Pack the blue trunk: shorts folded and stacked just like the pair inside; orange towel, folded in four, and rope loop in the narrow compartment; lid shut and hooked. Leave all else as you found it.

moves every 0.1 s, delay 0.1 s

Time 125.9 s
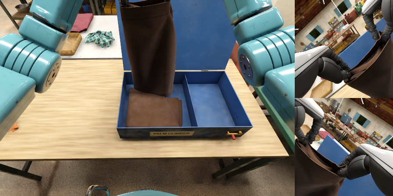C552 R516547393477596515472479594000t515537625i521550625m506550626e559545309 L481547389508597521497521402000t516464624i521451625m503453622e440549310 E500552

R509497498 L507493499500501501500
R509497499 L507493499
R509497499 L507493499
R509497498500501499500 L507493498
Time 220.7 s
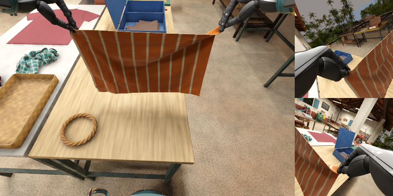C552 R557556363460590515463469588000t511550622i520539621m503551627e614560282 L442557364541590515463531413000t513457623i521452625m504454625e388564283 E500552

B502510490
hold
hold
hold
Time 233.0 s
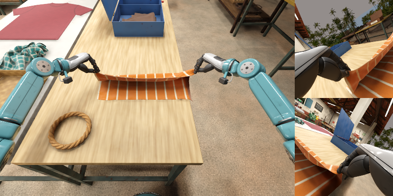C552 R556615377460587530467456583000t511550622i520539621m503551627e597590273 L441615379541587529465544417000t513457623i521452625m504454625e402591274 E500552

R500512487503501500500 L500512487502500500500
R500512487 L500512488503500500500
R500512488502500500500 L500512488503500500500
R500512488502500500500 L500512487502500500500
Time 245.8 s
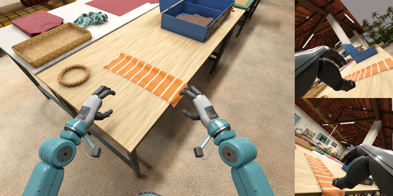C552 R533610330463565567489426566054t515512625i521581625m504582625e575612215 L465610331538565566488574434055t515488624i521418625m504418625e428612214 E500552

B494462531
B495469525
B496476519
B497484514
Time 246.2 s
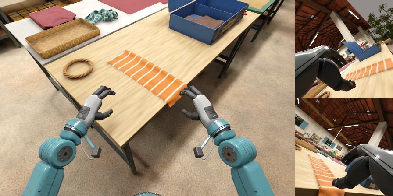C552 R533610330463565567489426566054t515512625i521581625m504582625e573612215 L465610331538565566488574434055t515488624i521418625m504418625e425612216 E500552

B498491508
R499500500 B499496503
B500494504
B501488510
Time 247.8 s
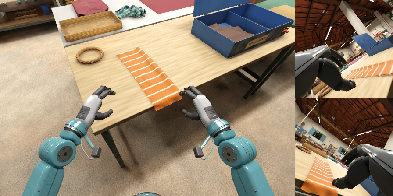C552 R533610330463565567489426566054t515512625i521581625m504582625e573612215 L465610331539564566488574434055t515488624i521418625m504418625e425612216 E500552

B504430554
B504430553
B504431552
B504433551
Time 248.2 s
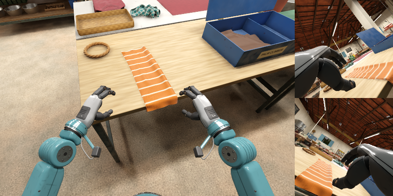C552 R533610330463565567489426566054t515512625i521581625m504582625e573612215 L465610331539564566488574434055t515488624i521418625m504418625e425612216 E500552

B504436549
B503440546
B502444543
B502448539
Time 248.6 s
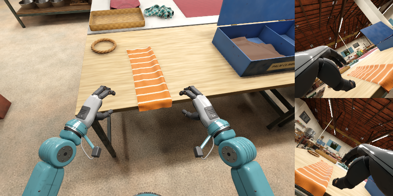C552 R533610330463565567489426566054t515512625i521581625m504582625e573612215 L465610331538565566488574434055t515488624i521418625m504418625e425612216 E500552

B502453535
B501460531
B501466526
B501473521
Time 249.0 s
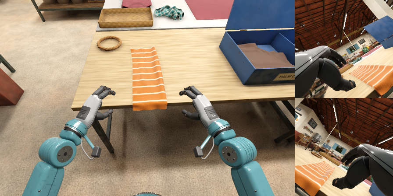C552 R533610330463565567489426566054t515512625i521581625m504582625e572612215 L465610331538565566488574434055t515488624i521418625m504418625e425612216 E500552

B501480516
B500487510
B500494504
hold
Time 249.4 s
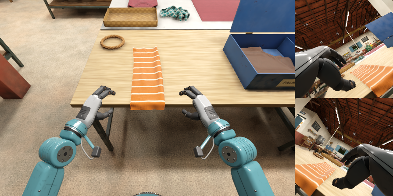C552 R533610330463565566489426566054t515512625i521581625m504582625e573612215 L465610331538565566488574434055t515488624i521418625m504418625e425612216 E500552

hold
hold
hold
R498503500501500500500 L502503500501500500500
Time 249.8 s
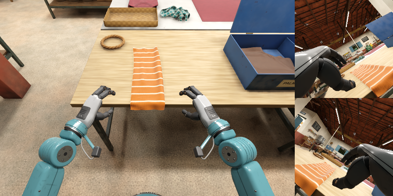C552 R533610330463565567489426566054t515512625i521581625m504582625e573612215 L465610331538565566488574434055t515488624i521418625m504418625e425612216 E500552

R496507499503501500500 L504507500503499500500
R494511499504501500500 L507511500504499499500
R491514499505502501500 L509514500505499499500
R489518500507502501500 L511518500507499499500
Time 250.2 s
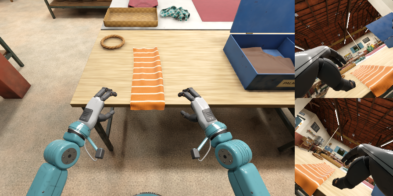C552 R532613330464562569489423563054t515512625i521581625m504582625e573612214 L467613331538562568489577437055t515488624i521418625m504418625e425612215 E500552

R488520500508502501500 L512520500508499499500
R489521500508502501500 L513520501508498499500
R489521501508502501500 L513520501508498499500
R489520501508502501500 L512521501508499499500
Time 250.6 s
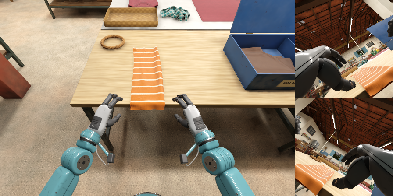C552 R527620330465554577492417555054t515512625i521581625m504582625e573612214 L472620331538554575491583445055t515488624i521418625m504418625e423612216 E500552

R489520501508502501500 L511521501508499499500
R489520502508502501500 L511520502508498499500
R489520503508502501500 L512520503508498500500
R489521505508502501500 L512521505507498500500
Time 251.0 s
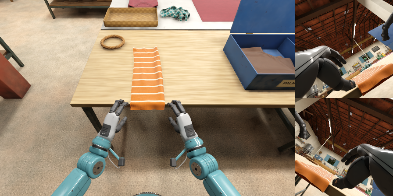C552 R523628331467544584495411545054t515512625i521581625m504582625e572613218 L477629332536544582494589455055t515488624i521418625m504418625e423613222 E500552

R489522507507502501500 L511521507507498499500
R489521510507502500500 L511521510507498499500
R489520512507502500500 L510520512507498499500
R491518514507502501500 L508519513507499499500
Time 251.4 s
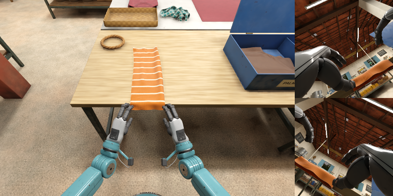C552 R518637334469534589497406535054t515512625i521581625m504582625e567615227 L481637335534534588496594465055t515488624i521418625m504418625e428615230 E500552

R494516514506502501500 L507517514506499500500
R496513517504501500500 L505514517505499500500
R497511519503501500500 L504510519503499500500
R499507519 L502506519
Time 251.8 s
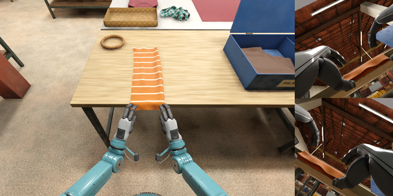C552 R515643340471525592499403526054t515512625i521581625m504582625e559615240 L485644341533525591498597475055t515488624i521418625m504418625e436615243 E500552

R499503517 L500503517500500500500
R500500513 L500500513
R500499510500500500500 L500499510
hold
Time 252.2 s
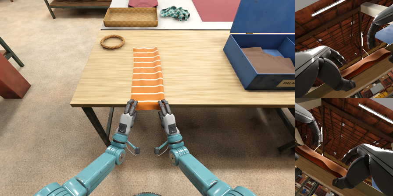C552 R515645348471523593499403524054t515512625i521581625m504582625e556613249 L485645348533523592498597476055t515488624i521418625m504418625e440613252 E500552

R500500502 L500500502
hold
L500500500
hold
R500500501 L500500501
R500500504 L500500504
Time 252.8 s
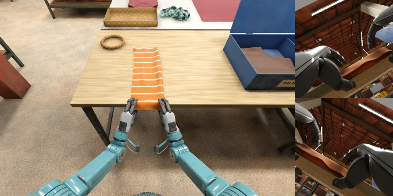C552 R515645349471523593499403524054t515512625i521581625m504582625e555613251 L485645350533524591498597476055t515488624i521418625m504418625e441612254 E500552

R500498505 L500498505
R500496503 L500497503
R500495499 L499495500
R500493497 L500493497
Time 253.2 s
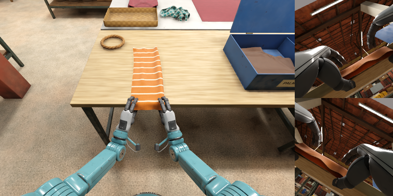C552 R515643350471523593499403524054t515512625i521581625m504582625e556613251 L485644351533524591498597476055t515488624i521418625m504418625e440612254 E500552

R500493496 L500492495
R500493494 L500492494
R500492494 L500492494
R500491494 L500491495
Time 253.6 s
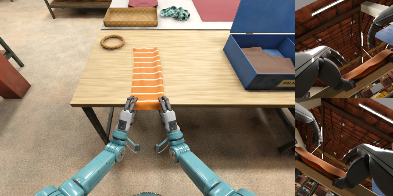C552 R515641349471523593499403524054t515512625i521581625m504582625e557614248 L485641349533524591498597476055t515488624i521418625m504418625e438613250 E500552

R500491496 L500491496
R501492498 L500492498
R501493500 L500494499
hold
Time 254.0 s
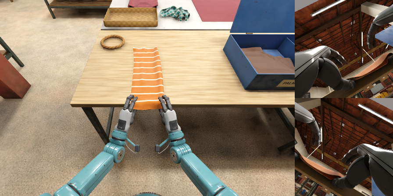C552 R515637347471523593499403524054t515512625i521581625m504582625e559614243 L485637348533524591497597476055t515488624i521418625m504418625e436614246 E500552

hold
hold
R500498498 L500498501
R500496496 L500496501
R500494495 L500495501
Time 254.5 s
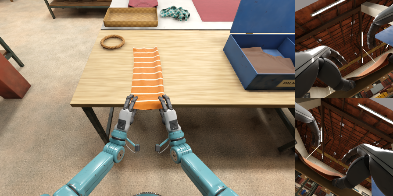C552 R515636347471523593499403524054t515512625i521581625m504582625e559615242 L485636348533524591498597476055t515488624i521418625m504418625e436614246 E500552

R500493497 L500495502
R500493500 L500494502
R500494504 L500494502
R500496506 L500495502
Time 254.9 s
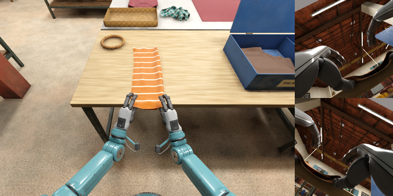C552 R515634346471523593499403524054t515512625i521581625m504582625e560615240 L485634348533524591498597476055t515488624i521418625m504418625e435614245 E500552

R500497507 L500496503
R500498506 L500497502
R500498505 L500497502
R500499503
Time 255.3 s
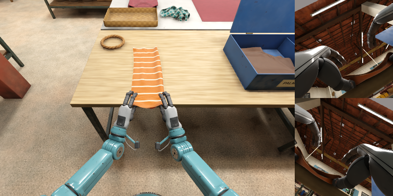C552 R515632348471523593499403524054t515512625i521581625m504582625e560615242 L485632349533524591498597476055t515488624i521418625m504418625e435614245 E500552

hold
hold
hold
R499502498
R499505496
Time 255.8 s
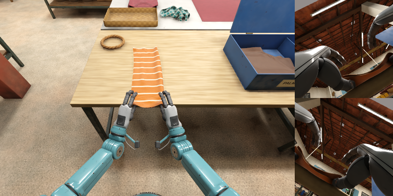C552 R515632349471523593499403524054t515512625i521581625m504582625e560615242 L485632350533524591498597476055t515488624i521418625m504418625e435614245 E500552

R500507495
R500506495
R500506497
R500506498
